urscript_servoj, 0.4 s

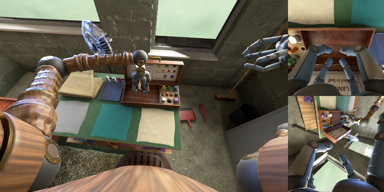R joints 69 57 -37 87 107 -115 -22, 608 -503 1243, 17 81 -56, 66 33 67, 40, tips 0 -30 179, 146 0 157, 0 30 179, -146 0 157. L joints 35 75 -97 111 74 -88 32, 590 53 953, 0 -1 -100, -70 72 -1, 42, tips 0 31 179, 31 0 179, 0 -31 179, -31 0 179. Torso joints 399. Camera 105 0 1629, 53 4 -85, 7 -100 0
servoj([1.2051, 1.0010, -0.6419, 1.5176, 1.8600, -2.0094, -0.3790]) # right
rq_move(202) # right
set_thumb([0.000, -0.030, 0.179]) # right
set_index([0.146, 0.000, 0.157]) # right
set_middle([0.000, 0.030, 0.179]) # right
set_ring([-0.146, 0.000, 0.157]) # right
servoj([0.6078, 1.3149, -1.6983, 1.9395, 1.2866, -1.5324, 0.5548]) # left
rq_move(200) # left
set_thumb([0.000, 0.031, 0.179]) # left
set_index([0.031, 0.000, 0.179]) # left
set_middle([0.000, -0.031, 0.179]) # left
set_ring([-0.031, 0.000, 0.179]) # left
set_torso([0.399])

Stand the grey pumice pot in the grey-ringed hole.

servoj([1.2054, 0.9998, -0.6428, 1.5164, 1.8583, -2.0097, -0.3814]) # right
set_index([0.146, 0.000, 0.158]) # right
set_ring([-0.146, 0.000, 0.158]) # right
servoj([0.7895, 1.3406, -1.7257, 1.9572, 1.3016, -1.5093, 0.3977]) # left
set_middle([0.000, -0.030, 0.179]) # left
set_ring([-0.030, 0.000, 0.178]) # left
set_torso([0.400])
